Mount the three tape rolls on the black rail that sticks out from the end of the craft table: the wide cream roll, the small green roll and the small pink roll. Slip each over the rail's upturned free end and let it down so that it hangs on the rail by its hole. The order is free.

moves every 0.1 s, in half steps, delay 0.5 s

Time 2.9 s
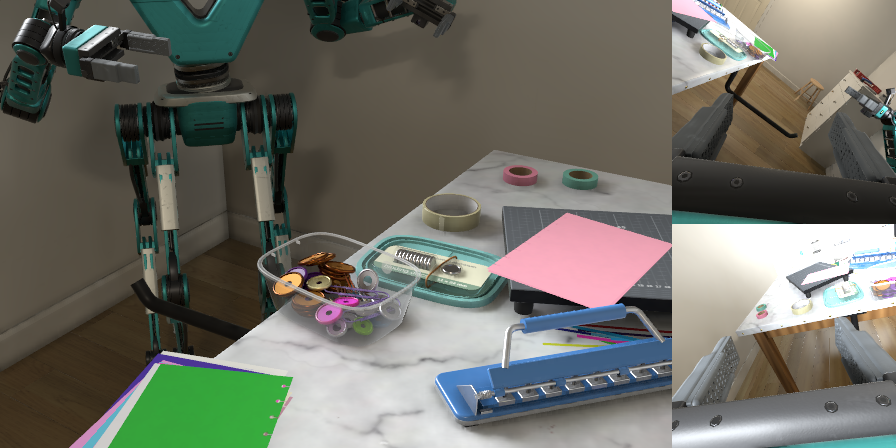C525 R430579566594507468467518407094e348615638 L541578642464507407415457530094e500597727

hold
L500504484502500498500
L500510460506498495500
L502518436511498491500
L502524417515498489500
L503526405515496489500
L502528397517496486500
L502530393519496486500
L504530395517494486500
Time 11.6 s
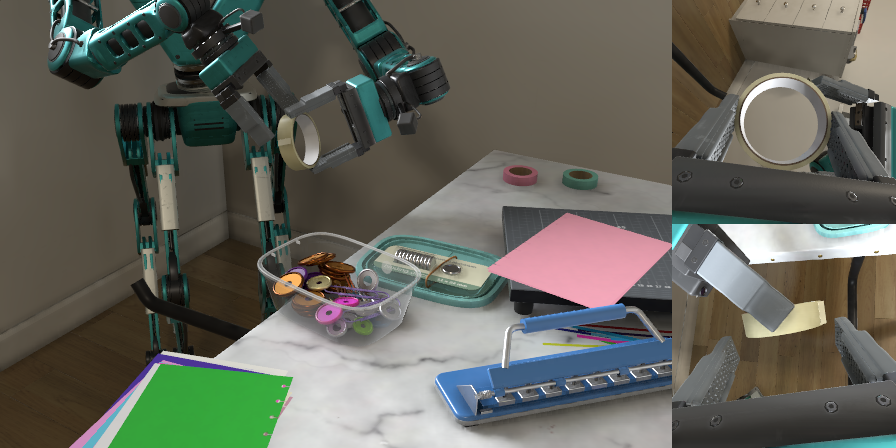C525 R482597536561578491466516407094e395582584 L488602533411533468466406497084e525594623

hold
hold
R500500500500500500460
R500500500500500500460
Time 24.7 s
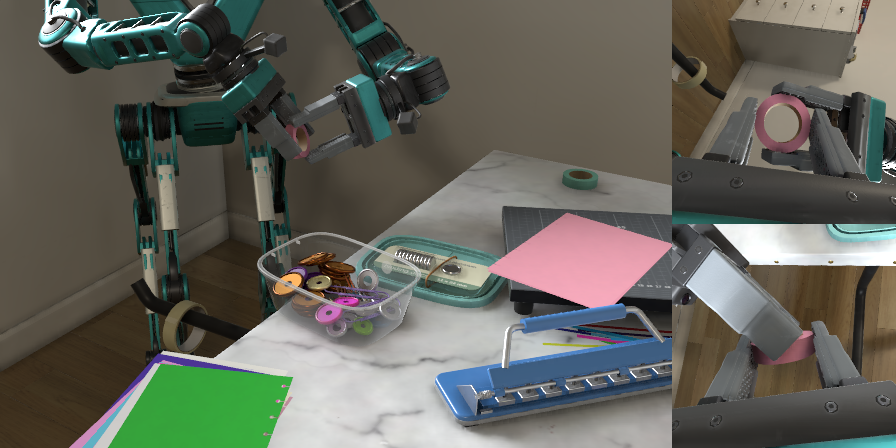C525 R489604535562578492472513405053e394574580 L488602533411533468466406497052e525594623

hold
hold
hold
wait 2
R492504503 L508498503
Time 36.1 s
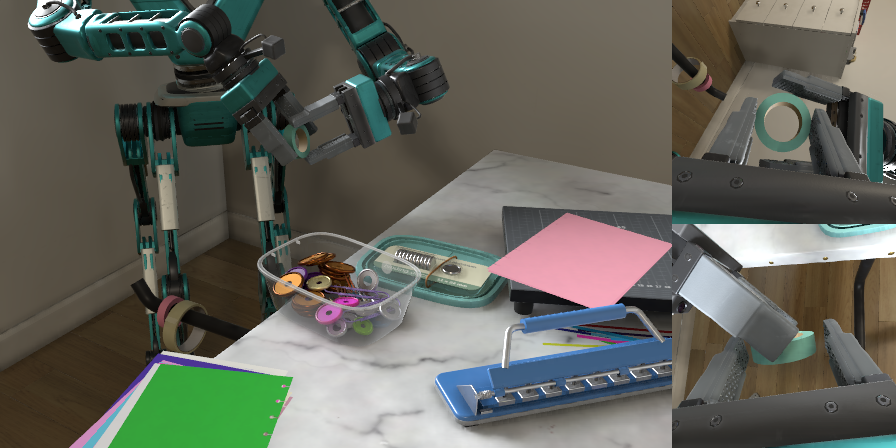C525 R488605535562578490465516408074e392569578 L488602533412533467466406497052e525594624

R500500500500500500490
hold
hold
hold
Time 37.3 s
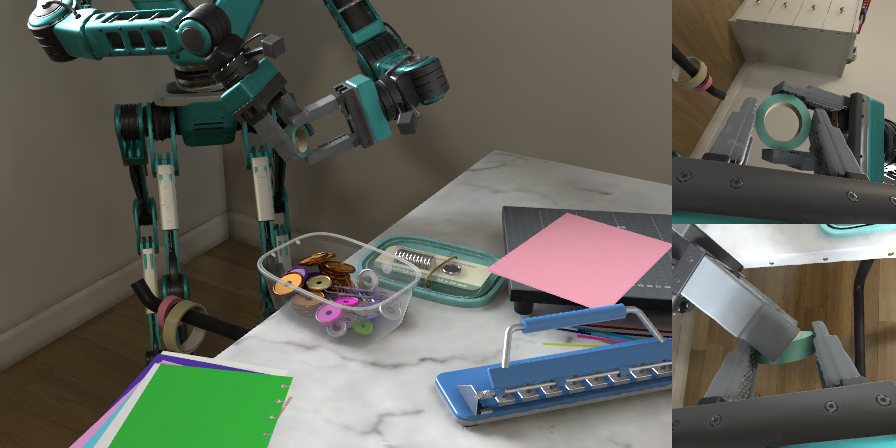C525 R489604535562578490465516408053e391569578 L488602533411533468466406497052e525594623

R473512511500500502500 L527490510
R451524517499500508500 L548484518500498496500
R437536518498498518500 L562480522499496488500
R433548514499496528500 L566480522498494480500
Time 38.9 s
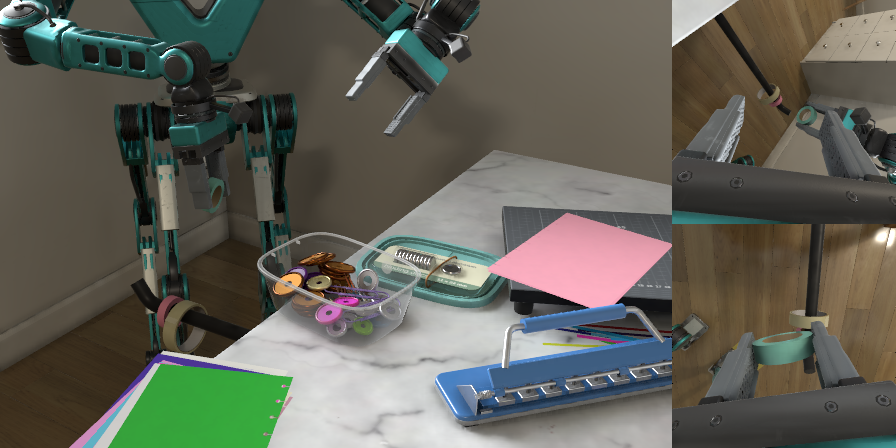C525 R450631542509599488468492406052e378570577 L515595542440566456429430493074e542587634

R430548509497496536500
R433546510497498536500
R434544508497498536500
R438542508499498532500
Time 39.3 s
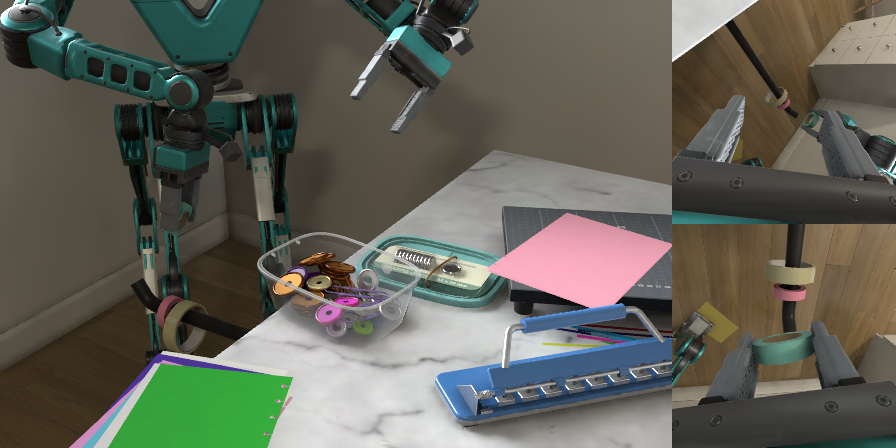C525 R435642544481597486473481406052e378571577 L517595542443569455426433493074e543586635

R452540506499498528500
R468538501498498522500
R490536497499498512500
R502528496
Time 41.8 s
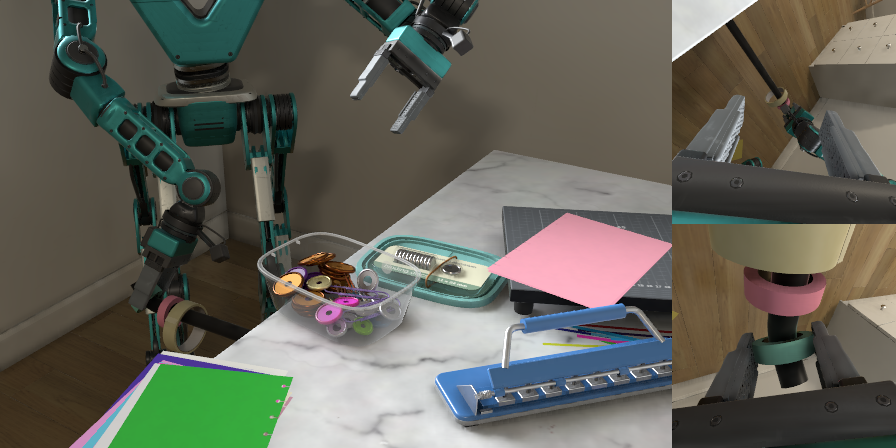C525 R420677541457585470481459411053e391587586 L517595542443569455426433493074e543586635

R511504493483500471500
R513502493485500473500
R515504493488500479500
R515506491491500485500
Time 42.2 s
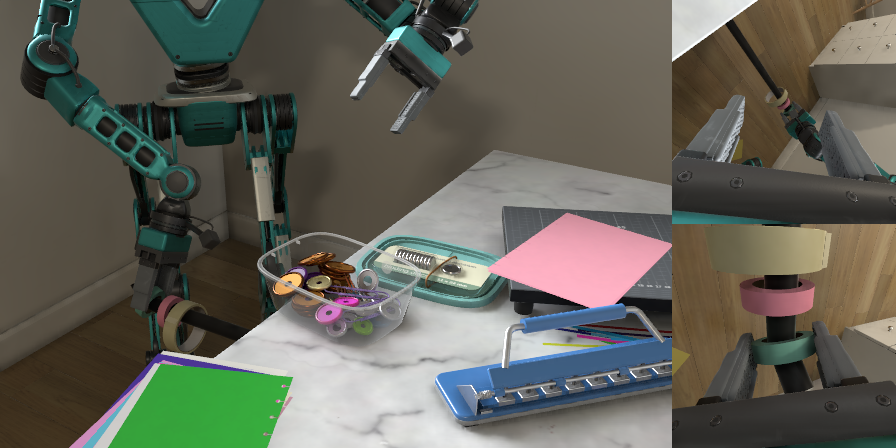C525 R422678540476588459471453417054e380586585 L517595542443569455426433493074e543586635

R509504493495500492500
hold
hold
R498500500500500500519
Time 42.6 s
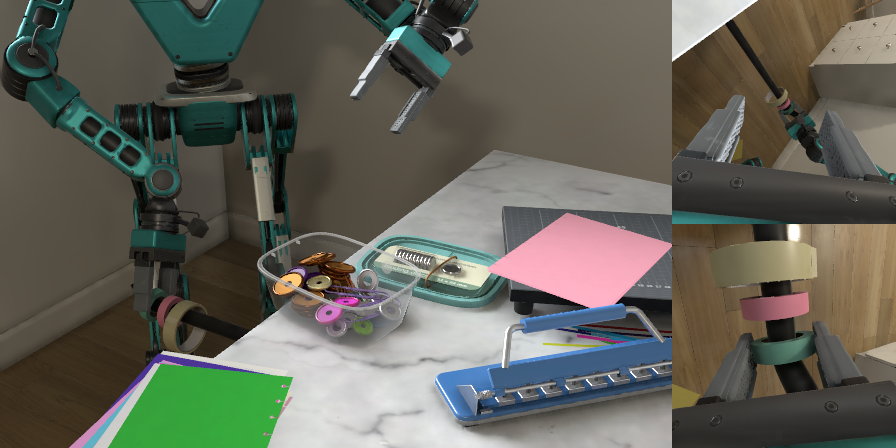C525 R424679539495585448461450422055e372588586 L517595542443569455426433493074e543586635

hold
hold
hold
hold
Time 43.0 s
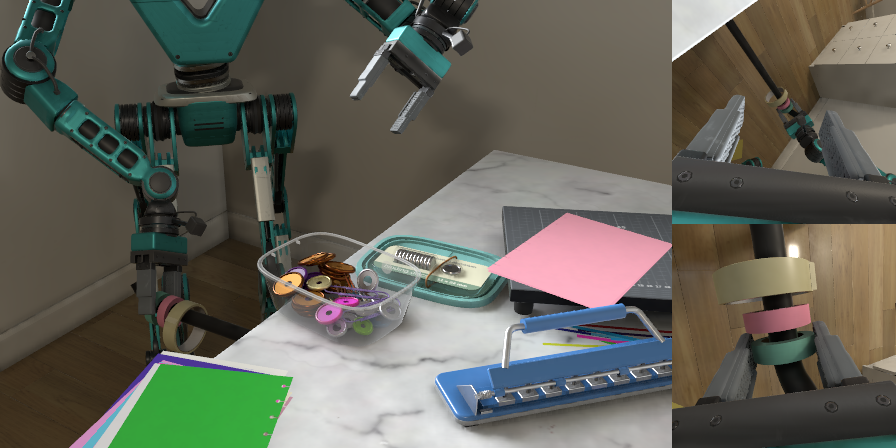C525 R427679537501583445458450424055e371589587 L517595542443569455426433493074e543586635

hold
R500498502
R501482512
R500464522
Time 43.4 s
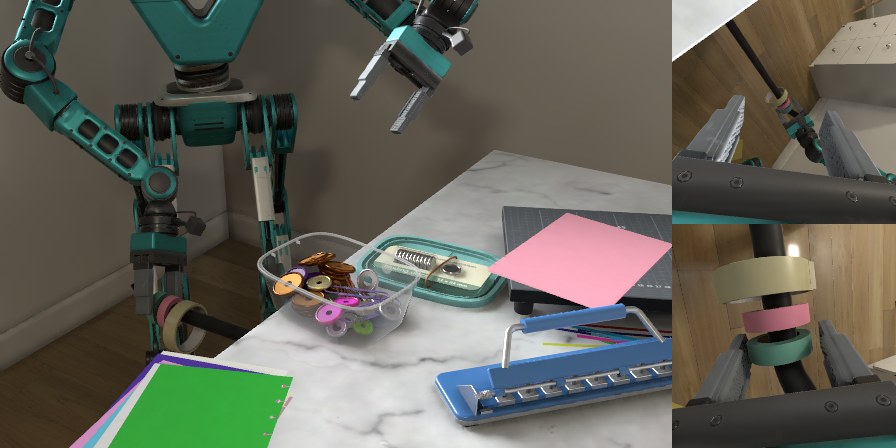C525 R426679537501583445458450424074e371589587 L517595542443569455426433493074e543586635

R499448532
R500436538
R499424536
R499418528
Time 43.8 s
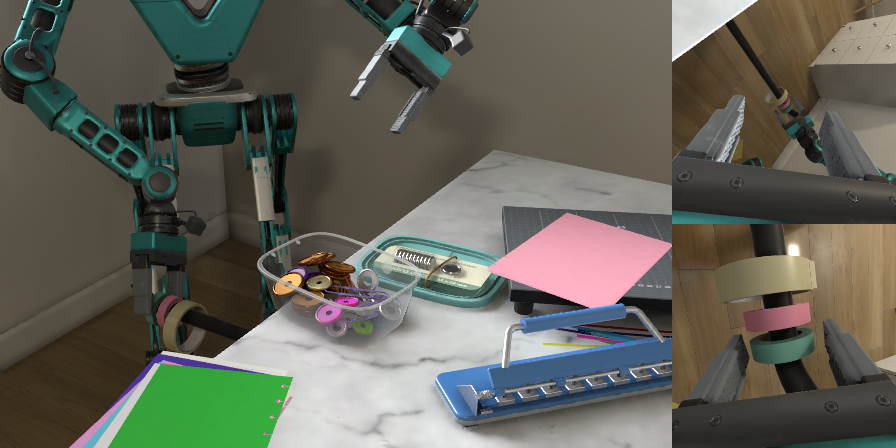C525 R426679538501583445458450424074e371589587 L517595542443569455426433493074e543586635

R500420520
R501428512e485464487
R501444508e491468489
R499460506
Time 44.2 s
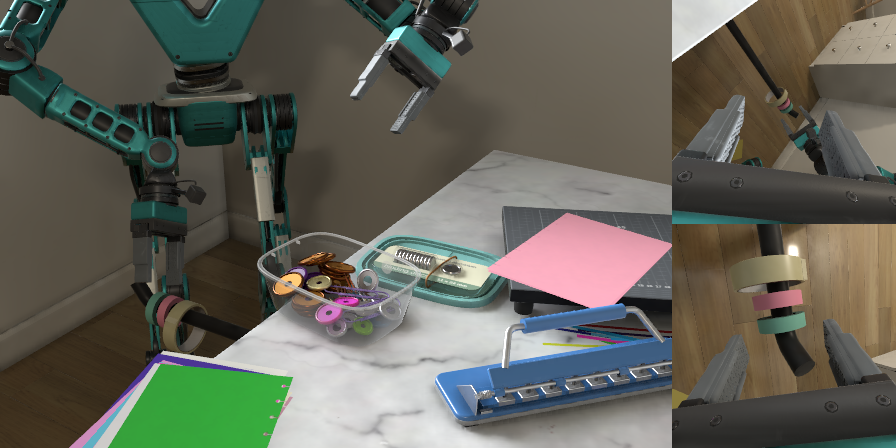C525 R426664546501583445458450424074e362583585 L517595542443569455426433493074e543586635

R498478502
R500492500
hold
hold
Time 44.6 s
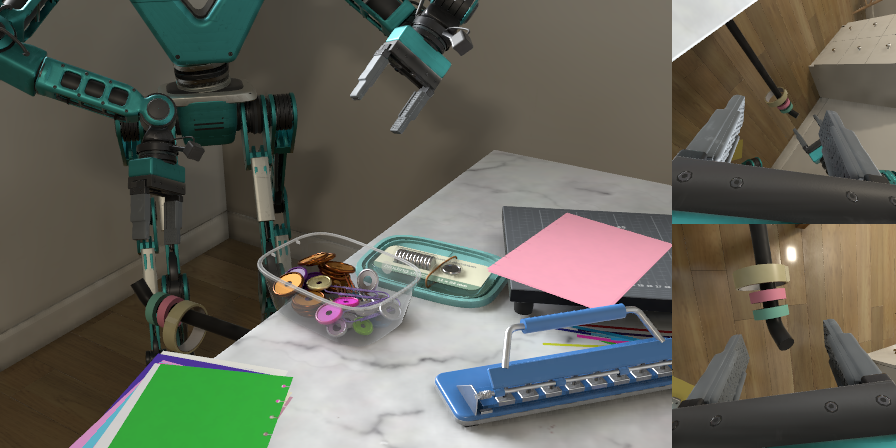C525 R426650549501583445458450424074e358577583 L517595542443569455426433493074e543586635

hold
hold
hold
hold
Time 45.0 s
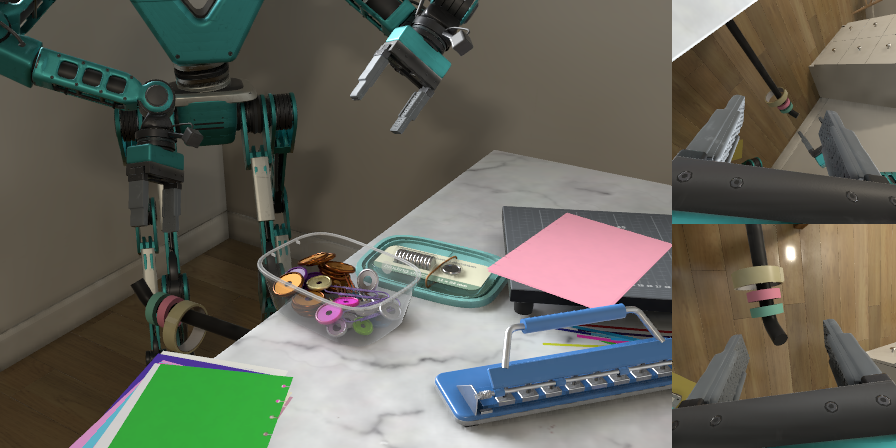C525 R426646550501583445458450424074e357574582 L517595542443569455426433493074e543586635

hold
hold
hold
hold
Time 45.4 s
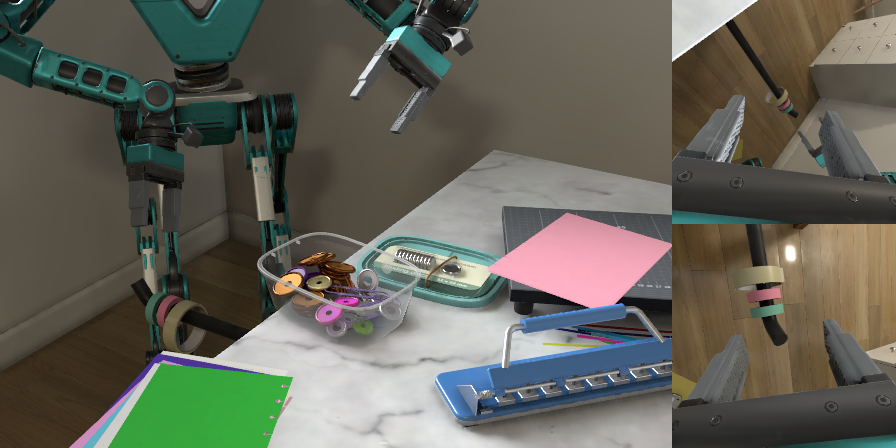C525 R426646550501583445458450424074e357574582 L517595542443569455426433493074e543586635

hold
hold
hold
hold
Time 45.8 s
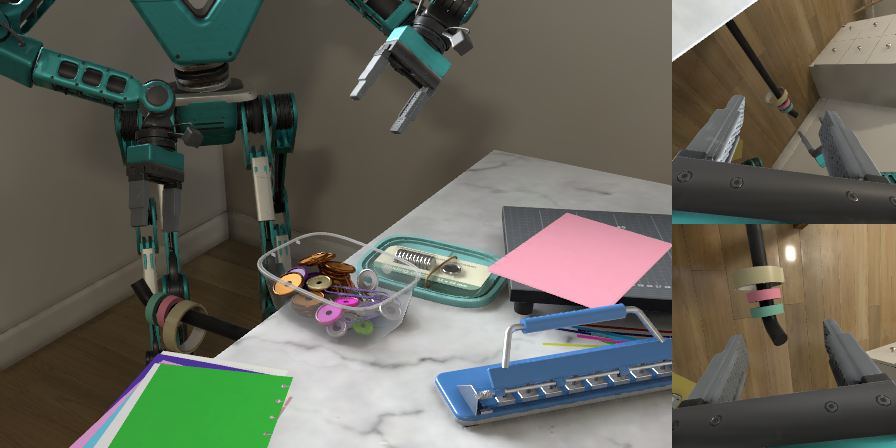C525 R426646550501583445458450424074e357574582 L517595542443569455426433493074e543586635

done
